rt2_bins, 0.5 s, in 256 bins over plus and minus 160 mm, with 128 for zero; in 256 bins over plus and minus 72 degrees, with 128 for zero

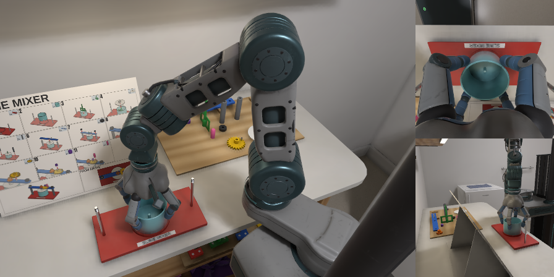R 341 332 73, 1 1 -100, 70 71 1, 90, tips 0 -54 157, 54 0 157, 0 55 157, -54 0 157. Base. Camera -136 424 736, 66 -34 -66, -41 -91 6

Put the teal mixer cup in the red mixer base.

0 128 128 127 128 128 128 116 128 117 129 144 128 130 128 145 130 111 128 131 128 128 128
